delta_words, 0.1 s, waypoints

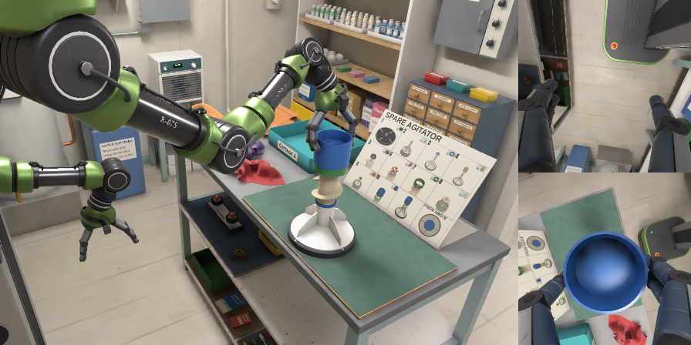R 209 469 975, 10 95 -29, -95 1 -33, 86, tips 0 -51 145, 12 52 146, -12 52 146. L -410 802 933, 9 99 5, -86 10 -50, 126, tips 0 75 145, 12 -74 147, -12 -74 147. Base. Camera 1645, 2 50 87, 100 -3 0

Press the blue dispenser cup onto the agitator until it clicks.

R right 1 up 5 away 1 tipaway 0 close 15t500539493i500467497m500468497 L right 2 away 1 tipaway 0 B500500500
